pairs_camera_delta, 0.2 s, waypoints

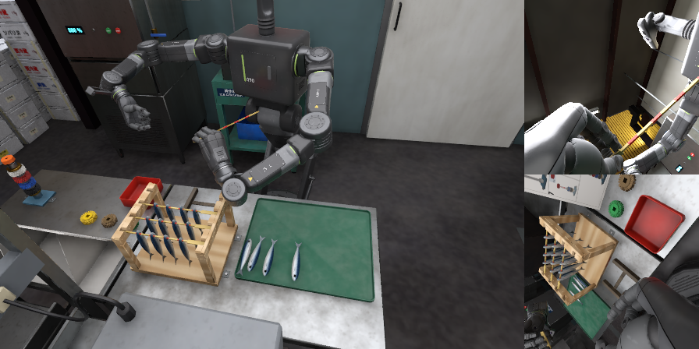R -413 -195 1081, 88 24 -41, -8 93 37, 16, tips 15 25 124, 15 69 126, 6 43 74, -10 40 66, -21 39 59. L -177 -119 946, -57 -38 73, 2 88 48, 0, tips 15 -39 124, 21 -53 126, 4 -51 125, -12 -48 122, -27 -49 109. Base. Camera 876, -7 -73 -68

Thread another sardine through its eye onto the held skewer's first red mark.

R: position x=+0 y=+0 z=+0 grip=+1 thumb thumb_x=+0 thumb_y=+0 thumb_z=+0 index index_x=-1 index_y=+0 index_z=+0 middle middle_x=+0 middle_y=+0 middle_z=+0 ring ring_x=+0 ring_y=+0 ring_z=-1 little little_x=+0 little_y=+0 little_z=+0 | L: position x=+0 y=-1 z=+1 rotation rx=+0.0 ry=-0.3 rz=-0.2 grip=+1 thumb thumb_x=-1 thumb_y=-16 thumb_z=-6 index index_x=-1 index_y=+10 index_z=-4 middle middle_x=+0 middle_y=+4 middle_z=-2 ring ring_x=+1 ring_y=+2 ring_z=-1 little little_x=+0 little_y=+0 little_z=+0 | base forward=+0 left=+0 turn_left=+0.0
